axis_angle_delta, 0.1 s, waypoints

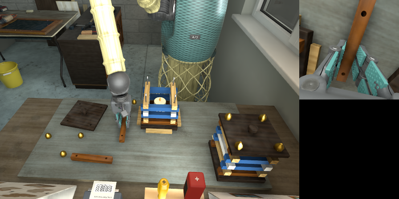R 707 -330 865, 0 0 -100, 10 -99 0, 24. Base. Camera 1261 -151 1514, -74 -8 -67, -11 99 0

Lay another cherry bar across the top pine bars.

position: 0.1 -0.1 0.1; rotation: 0.03 -0.90 -0.44 0.1; gripper: 0.0
base: 0.0 0.0 0.0
